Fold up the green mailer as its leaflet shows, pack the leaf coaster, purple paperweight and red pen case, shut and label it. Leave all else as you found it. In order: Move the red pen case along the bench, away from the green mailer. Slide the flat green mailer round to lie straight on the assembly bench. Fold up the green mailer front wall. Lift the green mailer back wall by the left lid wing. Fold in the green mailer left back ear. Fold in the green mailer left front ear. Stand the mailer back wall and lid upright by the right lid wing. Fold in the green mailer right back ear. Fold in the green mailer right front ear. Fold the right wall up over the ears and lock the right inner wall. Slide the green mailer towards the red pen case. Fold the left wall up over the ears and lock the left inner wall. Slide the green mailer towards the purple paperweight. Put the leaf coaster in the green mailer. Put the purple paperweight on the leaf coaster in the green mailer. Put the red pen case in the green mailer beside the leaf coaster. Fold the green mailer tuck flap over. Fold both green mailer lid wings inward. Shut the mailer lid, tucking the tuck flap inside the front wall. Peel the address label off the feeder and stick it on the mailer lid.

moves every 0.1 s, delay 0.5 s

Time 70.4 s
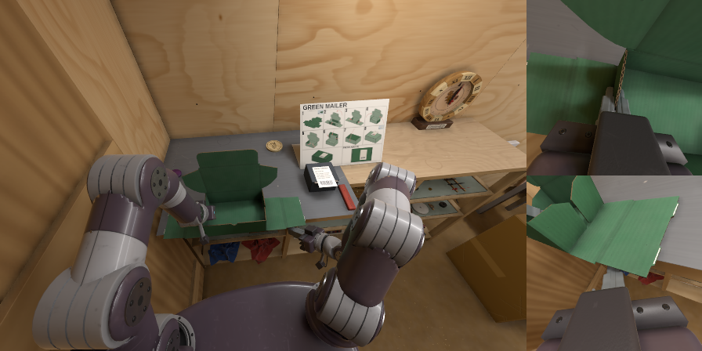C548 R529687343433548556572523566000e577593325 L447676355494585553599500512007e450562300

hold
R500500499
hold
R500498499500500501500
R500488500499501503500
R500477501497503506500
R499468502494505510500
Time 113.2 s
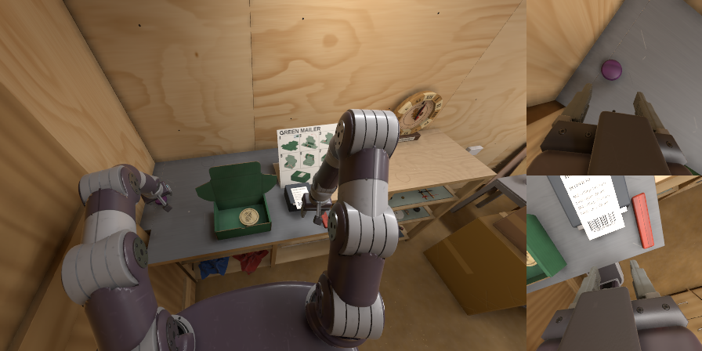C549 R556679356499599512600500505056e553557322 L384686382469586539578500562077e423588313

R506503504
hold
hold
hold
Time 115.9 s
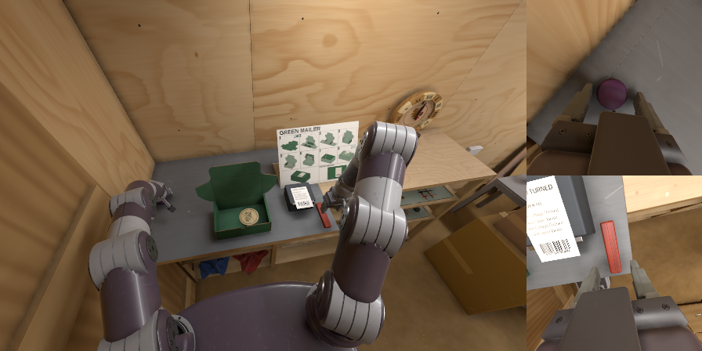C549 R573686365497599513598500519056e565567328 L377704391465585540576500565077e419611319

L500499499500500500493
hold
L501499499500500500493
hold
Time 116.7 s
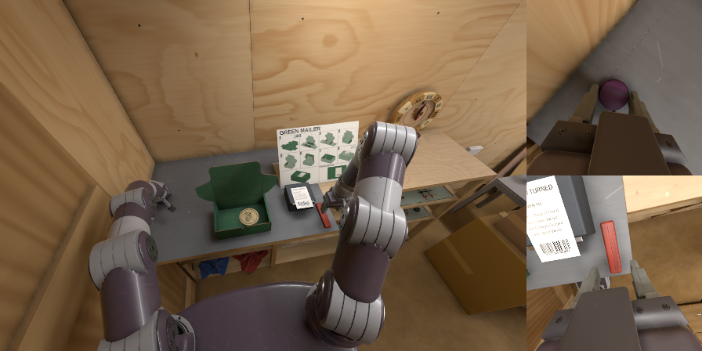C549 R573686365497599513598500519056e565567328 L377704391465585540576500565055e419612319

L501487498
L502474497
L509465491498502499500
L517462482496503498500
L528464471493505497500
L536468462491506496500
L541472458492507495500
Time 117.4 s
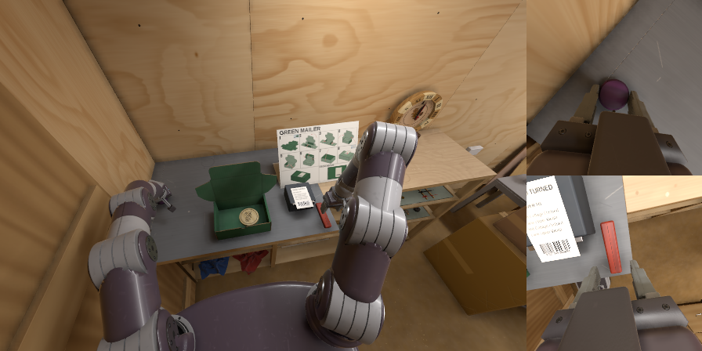C549 R573686365497599513598500519056e565567327 L377701391465585540576500565054e420607318

L542473457492507495500
L543474456492507496500
L543474457493507497500
L546478463494507497500
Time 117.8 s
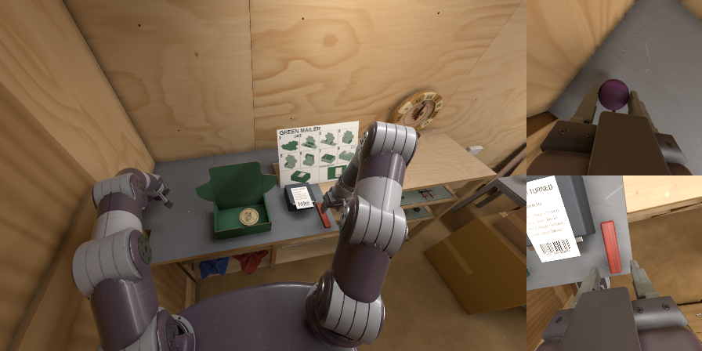C549 R573686365497599513598500519056e565567327 L385687383470588537579502561054e424586313

L550484471495507498500
L555493484496507499500
L560501494497508500500
L562506501500508501500
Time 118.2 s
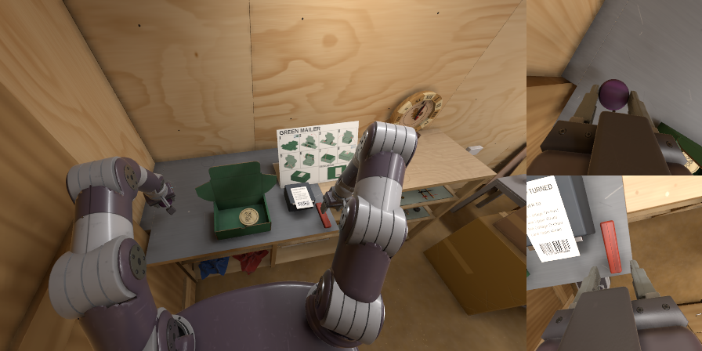C549 R573686365497599513598500519056e565567328 L403675366478593530585503552054e432567304

L563507504503508501500
L564506505506507500500
L564506506508507499500
L565507507508508499500
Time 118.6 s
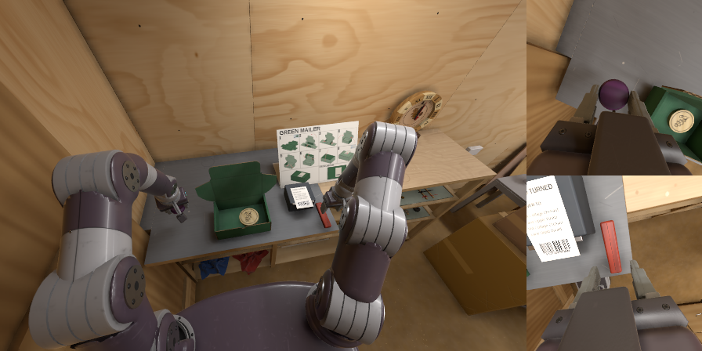C548 R573686366497599513598500519056e565567328 L421670357481594528589505545054e440561299

L564507507508508499500
L562506506506508499500
L558506505504507498500
L545505503502505498500
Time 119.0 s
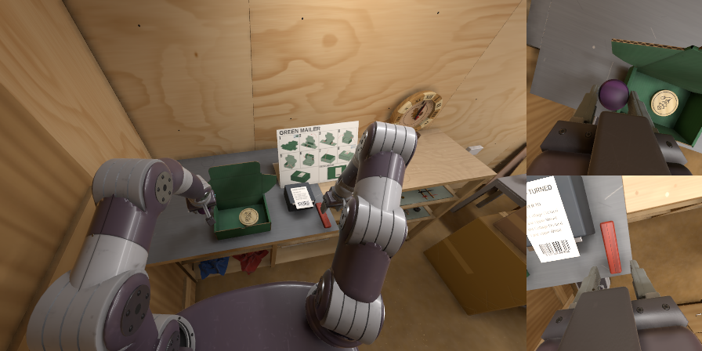C549 R573686365497599513598500519056e565567328 L446672358482593532593506535054e454564297

L531503502502504499500
L515501501
L505500499
hold
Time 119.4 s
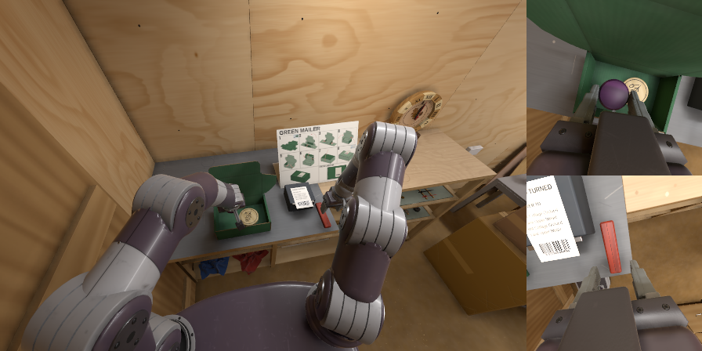C548 R573686366497599513598500519056e565567328 L473675362487589543597502525054e466571294

L500499499500500499500
hold
L499499499
hold
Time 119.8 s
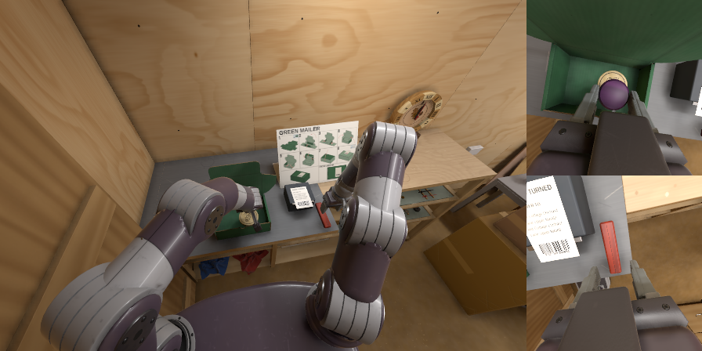C549 R573686366497599513598500519056e564567328 L487677363490588546598501520054e472575294

hold
hold
L498499498
hold
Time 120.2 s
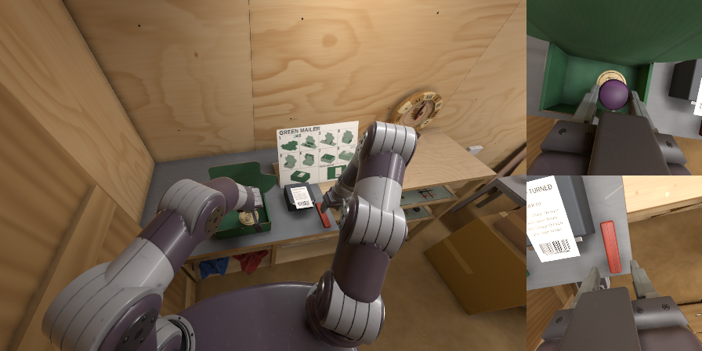C549 R573686366497599513598500519056e564567328 L487677363491588546598500520054e473575295

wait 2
L499503503
L499508508
L499514509
L499518508
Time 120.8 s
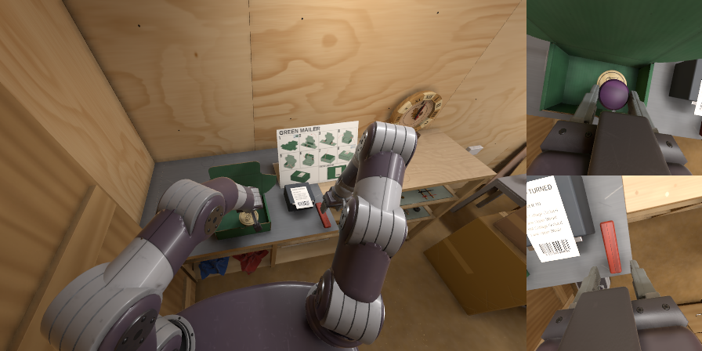C549 R573686366497599513598500519056e564567328 L487677363491588546598500520054e472575294

L499523504
L500526501501501500500
L500528499e504524507
L500527498501500500500
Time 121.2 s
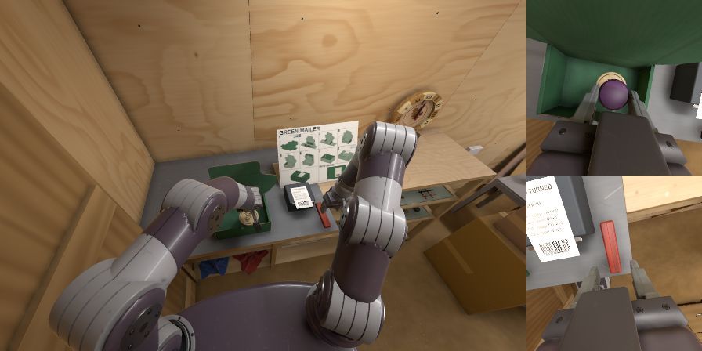C548 R573686366497599513598500519056e564567328 L487681366491589545598500520054e473578297

L499522498
L499516498
L499510499
L499506499
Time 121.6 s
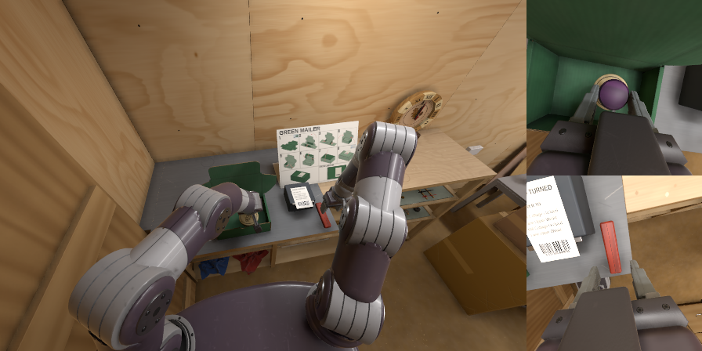C549 R573686366497599513598500519056e564567328 L487691368491588546598500519054e474587301

hold
L499500498
hold
hold
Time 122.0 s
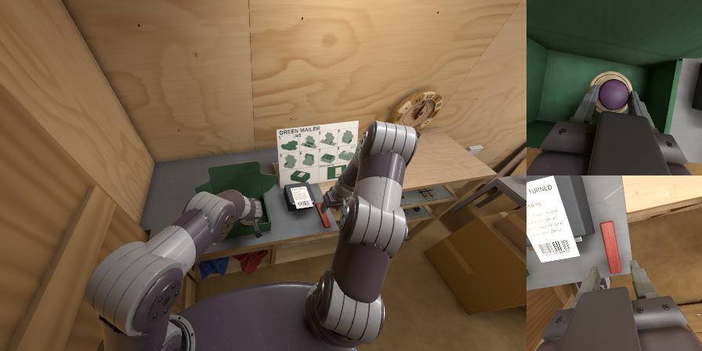C549 R573686366497599513598500519056e564567328 L487699367490588546598500520054e475593301

L499500498500500500511
hold
hold
hold
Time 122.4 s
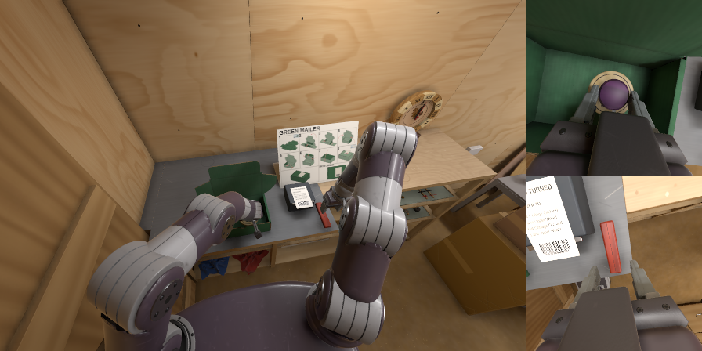C549 R573686366497599513598500519056e564567328 L487700368491588547598500520054e475595301

R499503500500500500497 L500494499
R497510502 L500484499499500500500
R496517504501501500496 L500471498
R495522505 L500460496
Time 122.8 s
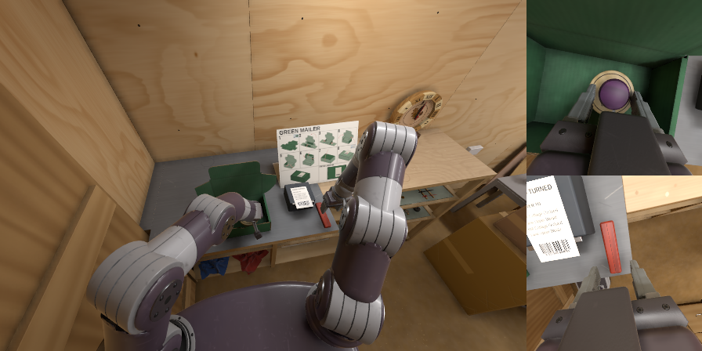C549 R573686366497599513598500519056e564567328 L487700367491588547598500520065e475595301

R495523505 L496455492498502499497
R496521505 L489457487496505499497
R497518504 L478468484492509500495
R498515503 L466481483489513500500
R498512503 L458491483487515500495
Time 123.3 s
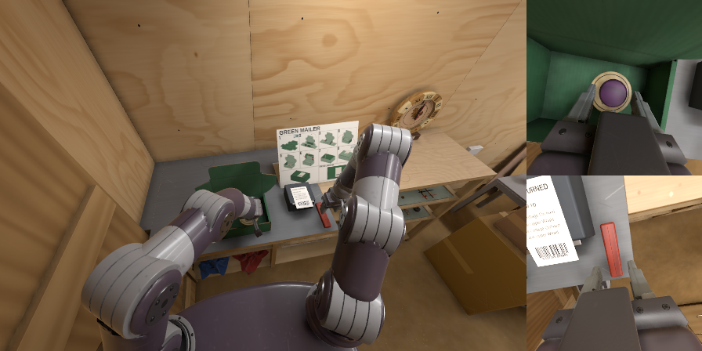C549 R572690367497599514598500518049e564570330 L487694367491588546598500520065e474589301

R498508503 L449495484490512499500
R499506501500500500495 L443497484495508499495
L448497487501501500500
R499499498501500500495 L457496490506495501495
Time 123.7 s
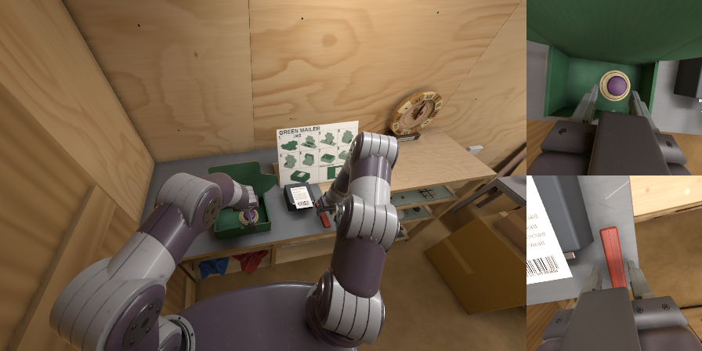C548 R571700369497599514598500518049e564579335 L483678363494591542599500512057e470572298

R500499498 L463496492508492500500
R500499498500500499495 L464496493509491501495
L461496494510490502500
R499499499500500500495 L457496493511489502495
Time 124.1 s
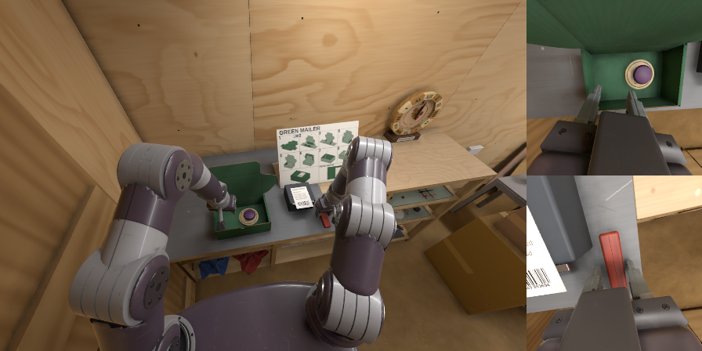C549 R570704370497599514598500518044e565583336 L463675356502595530600500495047e458560303

L458497492511489502500
R500499499500500500495 L469498493508492501495
L481499496506494501500
L486499497504496501495
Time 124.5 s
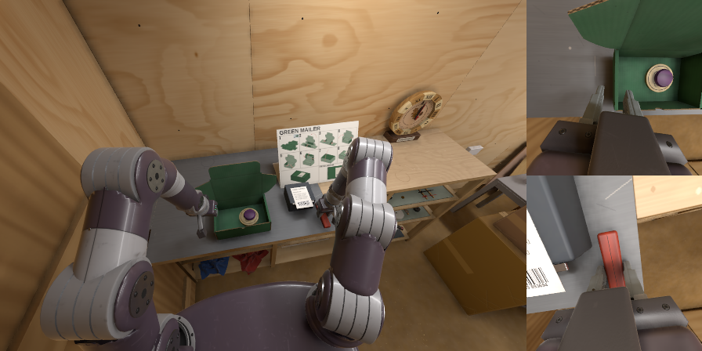C548 R570704371498599514598500518034e564583337 L446674353498591541600499506037e448560297

L490499497503497501500
L495498498
hold
L499499499
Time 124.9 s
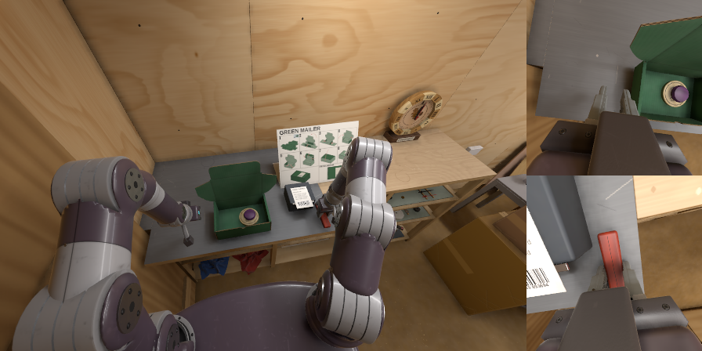C548 R571704371498599514598500518031e565583337 L433673351491585551598500517027e443560294

hold
R499499499 L499500499500500500497
L500499499500500500497
hold
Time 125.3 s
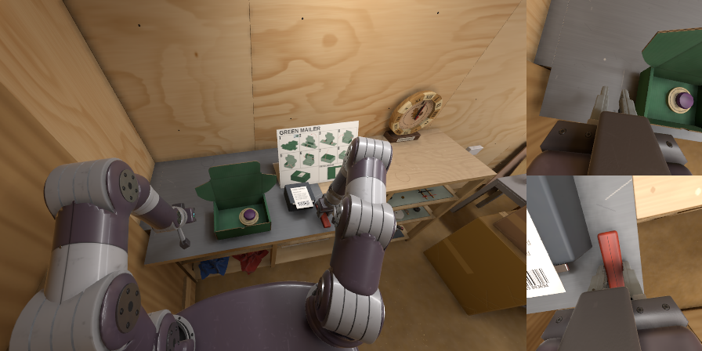C549 R571704371498599514598500518031e565583337 L429673350488583554598500522022e441560293

hold
hold
hold
hold
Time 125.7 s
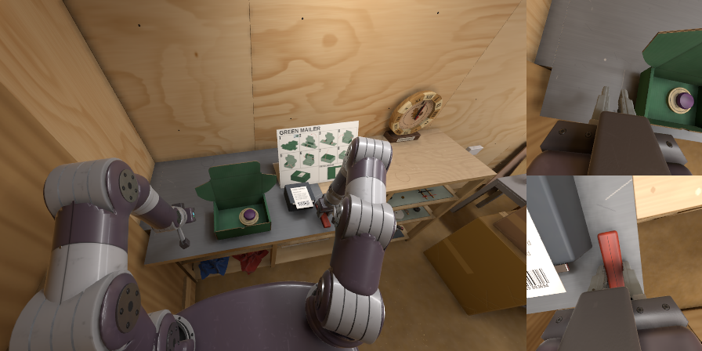C549 R571705371498599514598500518031e565583337 L429673350488583554598500522019e441560293

R500499498
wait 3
R501488497
R503476496
R504463495
R503457494
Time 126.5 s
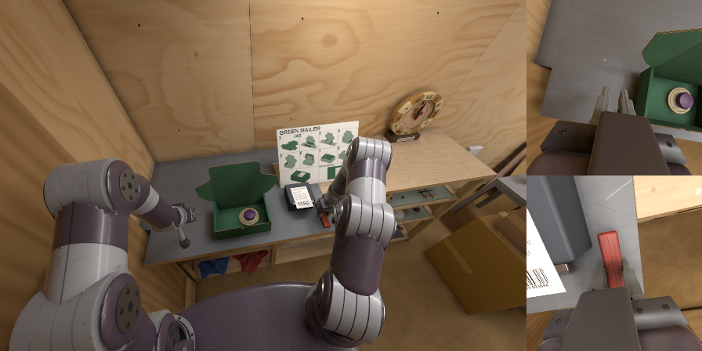C549 R571705371498599514598500518031e565583337 L429673350488583554598500522019e441560293

R500453493
R495452493
R483460492 L499500499
R469470491
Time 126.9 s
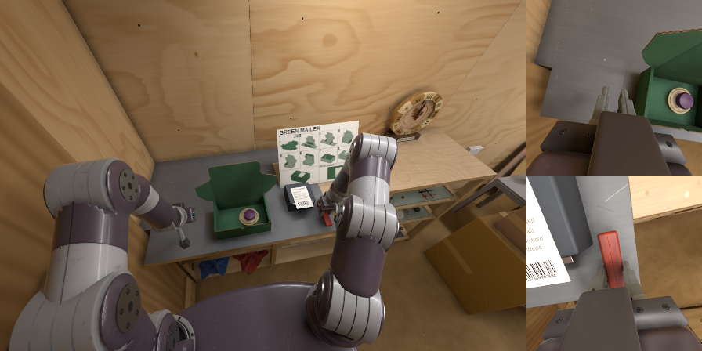C549 R571698370498599514598500518031e565579335 L429673350488583554598500522019e441560293

R453483491
R441492492
R435497491
R434498491
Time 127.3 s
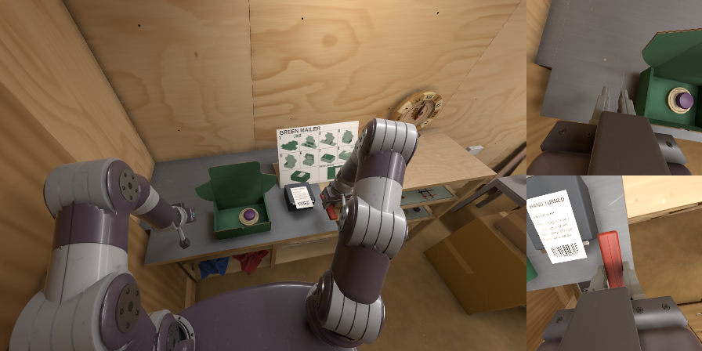C548 R571679368498599515598500518031e563564326 L429673350488583554598500522019e441560294

R434500491500499501500
R433501491
R433502491
R433503492
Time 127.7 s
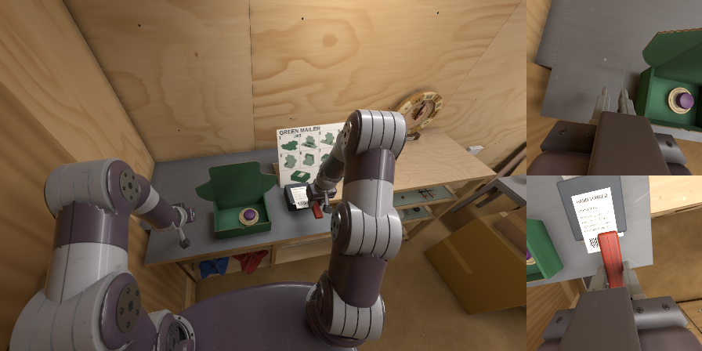C548 R551673364498599514598499517031e551556322 L428673350488583554598500522019e441560294

R432504492
R432504492500499501500
R434504491
R434504491
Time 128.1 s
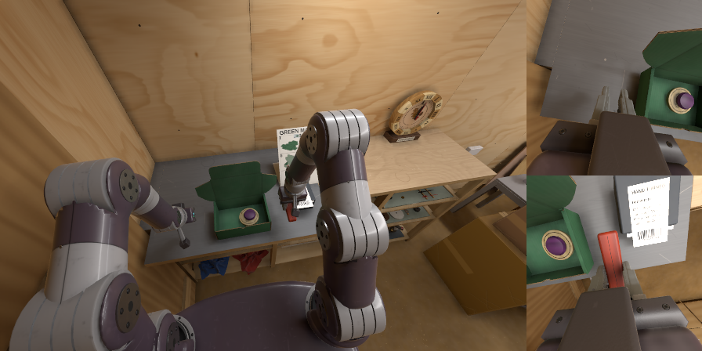C548 R521674360499599514598499518031e530556320 L429673350488583554598500522019e441560294

R437503492
R442503493
R454503494501499502500
R469502495
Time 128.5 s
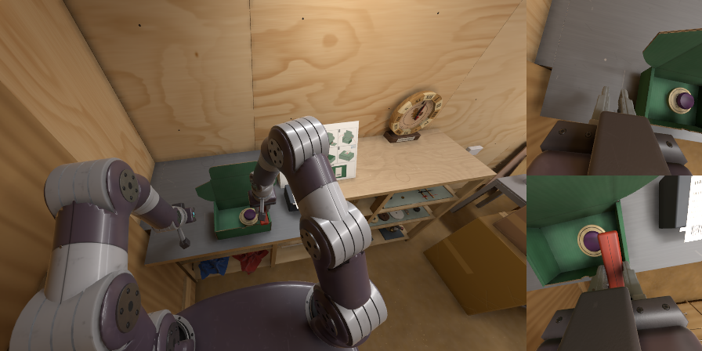C548 R497675357499599514598498519031e518558318 L429673350488583554598500522019e441560294

R485500497
hold
R500499499
hold
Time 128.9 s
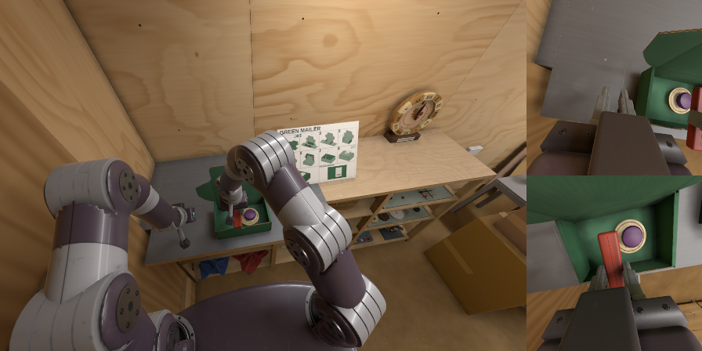C548 R473677354499599514598499519031e504564315 L429673350488583554598500522019e442560294

hold
hold
R501499500
R502499500
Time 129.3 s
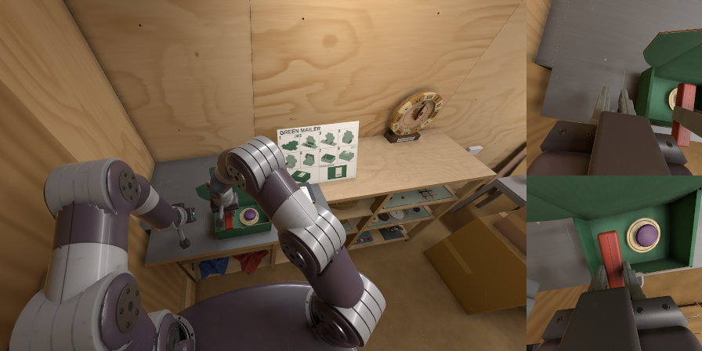C548 R467677353497599514598500520031e500567313 L429673350488583554598500522019e441560294

hold
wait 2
R500502505
R498505511
R497508514 L501499499
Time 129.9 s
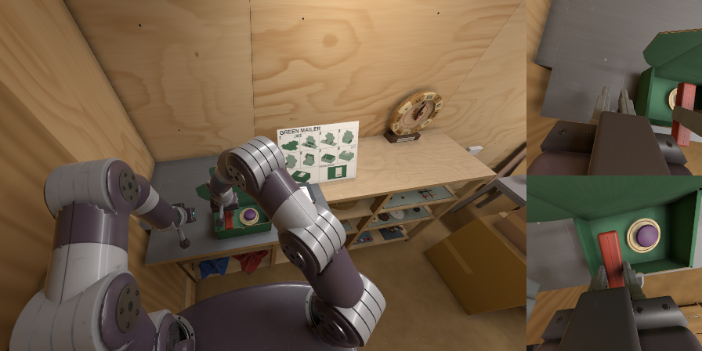C548 R467677354497599514598500520031e500567314 L429673350488583554598500522019e441560294

R497511515
R499517512
R500521507
R500527502
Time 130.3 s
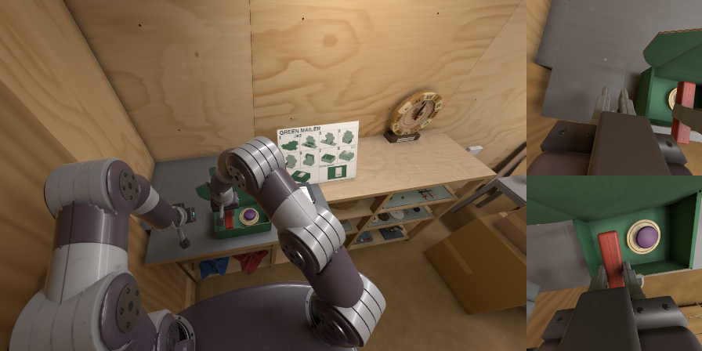C548 R467678355497599514598500520031e500567314 L429673350488583554598500522019e441560294

R500531500500499500500
R500531501
R501528502
R500521503
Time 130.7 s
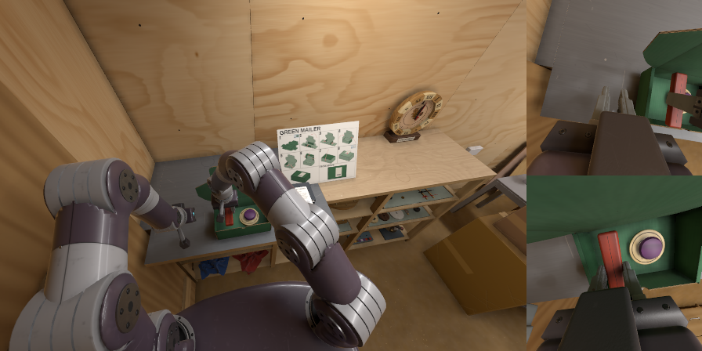C549 R465686361497599514598500520031e498576319 L429673350488583554598500522019e441560293

R500515503
R500508503
R501504502
R501502500
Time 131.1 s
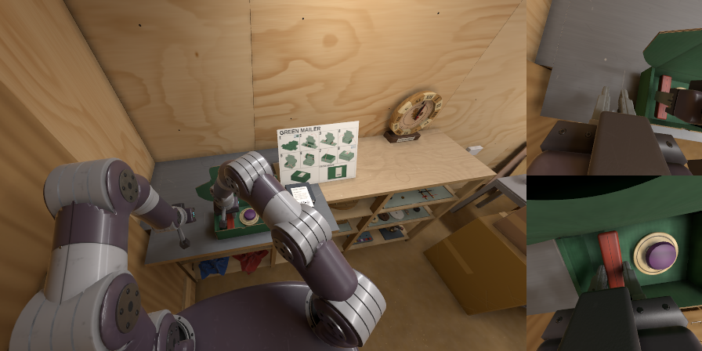C548 R465697362498599514598500520031e495584322 L429673350488583554598500522019e442560294

hold
R501499499
hold
R501499499500500500511
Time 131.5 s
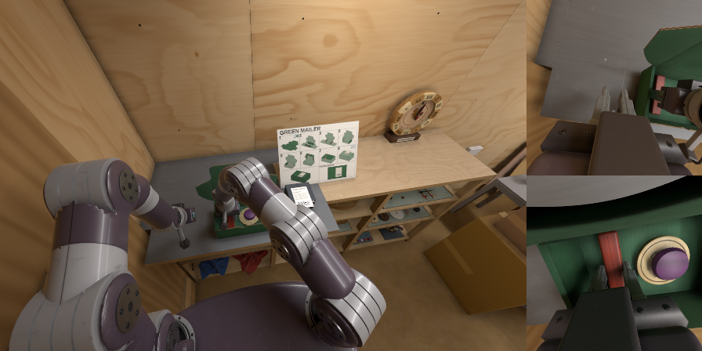C548 R465703363497599514598500520031e494590324 L429673350488583554598500522019e441560293

hold
hold
R501500500
hold
hold
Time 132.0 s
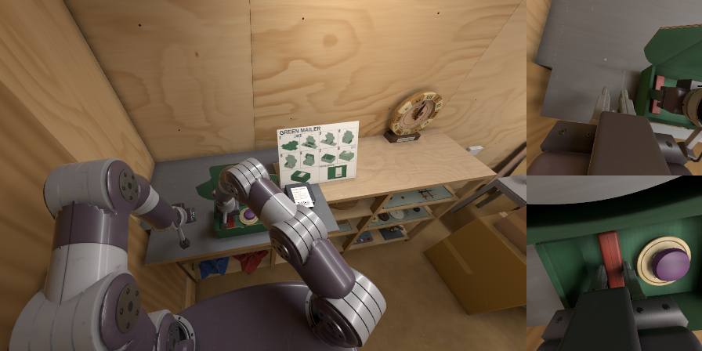C548 R465704363497599514598500520033e494591324 L429673350488583554598500522019e441560294

hold
R501496499 L501497499
R501490499e499490501 L501490499e500492501
R501482499e498482501 L501482499e500483501
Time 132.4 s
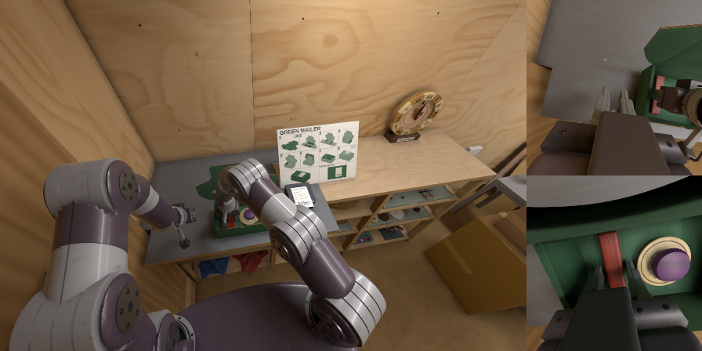C548 R465704363497599514598500520042e494591325 L429673350488583554598500522019e441560293

R501475499e499477501 L501475499e500476501
R501473499e500475500 L501472499e500474499
R501471499e500473499 L501470499e501473498
R501474499e500476500 L501473499e500476499
R501479499e499480501 L501480499e500480503
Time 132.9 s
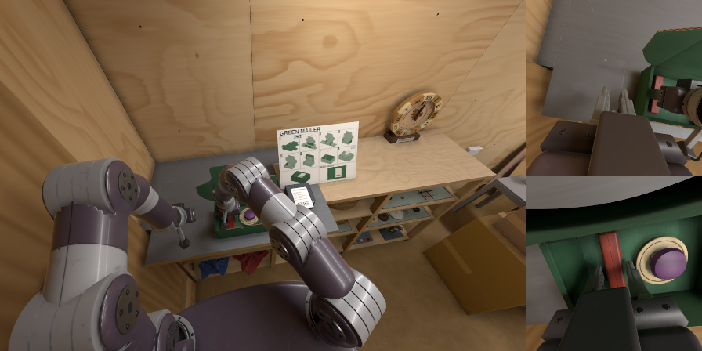C549 R465704363497599514598500520042e494592325 L429672350488583554598500522019e442561293

R501488499e499488501 L501488500e499488505
hold
L501499499
hold
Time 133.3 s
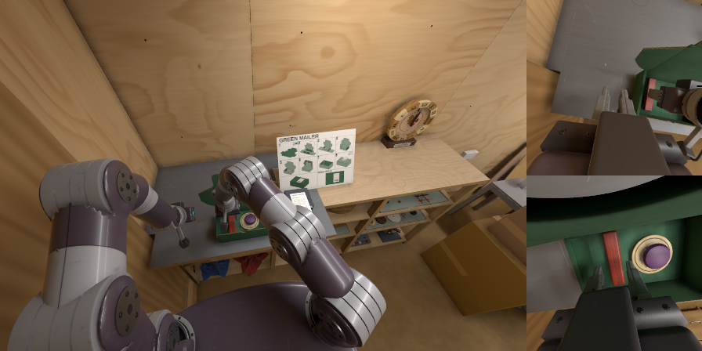C548 R465703363497599514598500520042e494591325 L429671350488583554598500522019e442561292

hold
hold
R502489494 L504493504500509500497
R505479489500497500500 L507486510501519500500
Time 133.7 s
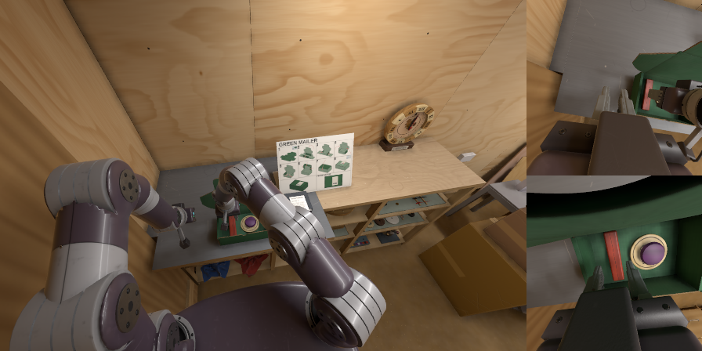C548 R465704363497599514598500520042e494591325 L429673350488583554598500522019e441560294

R510474485500490500500 L510480514501528499495
R516476483500483500500 L512478514501533499500
R523480485502473501500 L513477515501536499497
R527486488503467502500 L513479514501536498500
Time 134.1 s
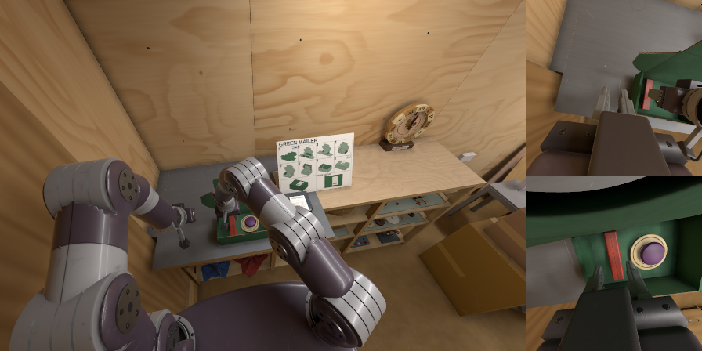C549 R465703363497599514598500520042e494589324 L429672351490583555598500517016e441560293

R525491493504477502500 L511484510500529498497
R519494497505493503500 L508488506500520499500
R515495498506501504500 L506490504501515500500
R513494499506503504500 L505491503501514500500
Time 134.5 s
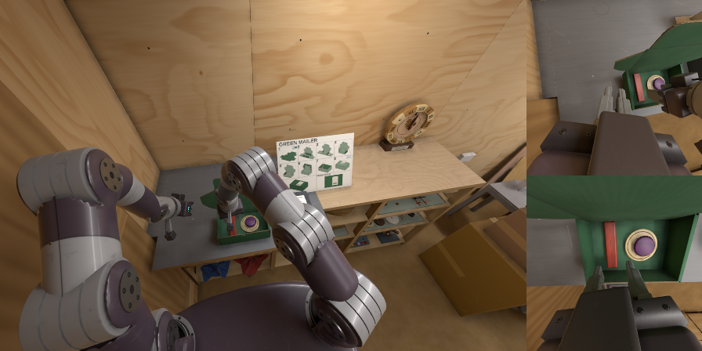C548 R469694357494599514593500537042e497580322 L433664356512582556598500480006e437556294

R512494499505503504500 L505490504501514499500
R513495500506503504500 L505491506500514499500
R515496500508503504500 L504492508500514499500
R515496500508503505500 L504493509501514500500
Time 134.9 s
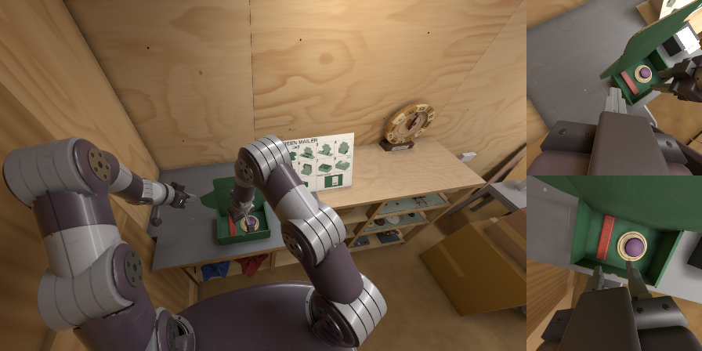C549 R479690355486597520581500559042e505571321 L436658360534582546582498443000e432554296

R515496500508504505500e541522449 L504494508501514500500e498504505
R514495501509504505500e562545413 L504493507501513499500e499504505
R516496495509504507500e562547410 L504494508501513499500e498505505
R522499490510504508500e554542423 L503494510501513499500
